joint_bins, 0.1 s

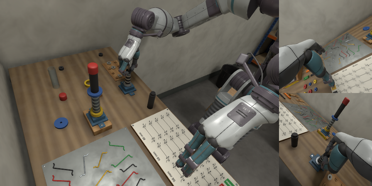R joints 1 46 12 130 53 -76 3, 489 -363 106, -1 4 -100, 94 34 1, 9, tips 25 37 133, 27 77 135, 9 55 79. L joints 65 47 -49 132 41 -99 62, 584 143 256, 0 0 -100, -100 0 0, 119, tips 21 13 152, 30 -130 154, 6 -130 154. Torso joints 539. Base. Camera 875 216 644, -46 -56 -69, -83 55 11

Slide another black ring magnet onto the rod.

128 127 128 127 127 128 127 0 128 128 128 128 128 128 128 128 128 128 128 128 128 128 128 128 255 128 128 128 128 128 128 128 128 128 128 128 128 128
